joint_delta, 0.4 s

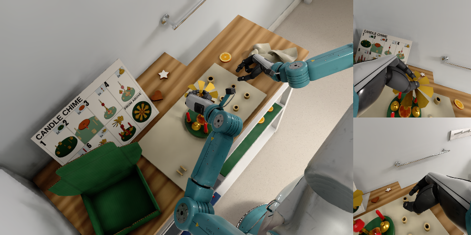R joints 67 66 -85 124 9 -55 144, 524 -226 1044, 50 59 -64, 77 -64 1, 12, tips 16 28 124, 15 66 126, 6 43 74. L joints 52 8 -59 104 -2 -83 118, 552 -51 1092, 47 -64 -61, -81 -59 0, 1, tips 15 -36 124, 16 -58 125, 7 -45 63. Torso joints 382. Base. Camera 117 328 2027, 40 -24 -88, -69 -72 -12

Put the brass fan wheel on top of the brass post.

R500500500500500500500499t500500500i500500500m500500500 L491502496495491511504499t501490497i502510496m500500500 B500500500
